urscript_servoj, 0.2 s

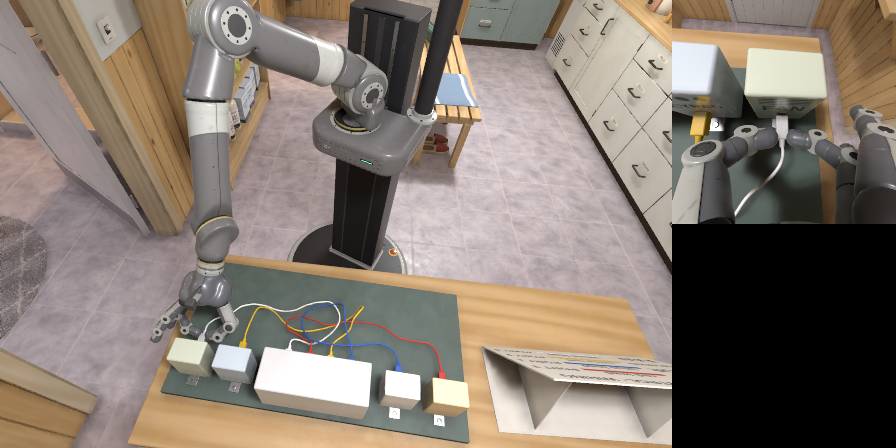R joints 30 53 23 108 1 -12 54, 719 -54 58, 58 13 -80, 32 -94 8, 9, tips 0 -19 157, 30 95 177, 0 13 159, -30 95 176. Torso joints 843. Base. Camera 850 355 886, -56 -28 -78, -49 87 4
servoj([0.5175, 0.9258, 0.4093, 1.8835, 0.0259, -0.2100, 0.9432])
rq_move(239)
set_thumb([0.000, -0.019, 0.157])
set_index([0.030, 0.095, 0.177])
set_middle([0.000, 0.013, 0.159])
set_ring([-0.030, 0.095, 0.176])
set_torso([0.843])
set_base([0.000, 0.000, 0.0000])

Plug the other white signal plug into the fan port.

servoj([0.4961, 0.9343, 0.3995, 1.8551, 0.0339, -0.2005, 0.9427])
rq_move(255)
set_thumb([0.000, -0.006, 0.150])
set_middle([0.000, -0.008, 0.147])
set_ring([-0.030, 0.094, 0.176])
set_base([0.000, 0.000, -0.0001])
